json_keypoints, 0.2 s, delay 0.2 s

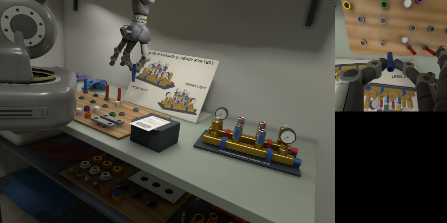R 391 417 204, -3 4 -100, -61 79 5, 9, tips 0 -19 175, 30 100 174, 0 13 178, -30 95 177. Camera 172 -561 330, 36 88 -30, 93 -34 12
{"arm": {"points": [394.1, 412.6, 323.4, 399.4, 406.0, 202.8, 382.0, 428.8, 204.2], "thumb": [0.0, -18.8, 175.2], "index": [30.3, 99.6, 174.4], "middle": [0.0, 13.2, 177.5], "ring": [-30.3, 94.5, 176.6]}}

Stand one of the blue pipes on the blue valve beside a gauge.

{"arm": {"points": [449.9, 326.3, 323.3, 452.5, 323.1, 203.0, 440.4, 338.9, 203.9], "thumb": [0.0, -8.2, 171.0], "index": [30.3, 96.2, 175.6], "middle": [0.0, -4.7, 169.4], "ring": [-30.3, 94.4, 176.7]}}
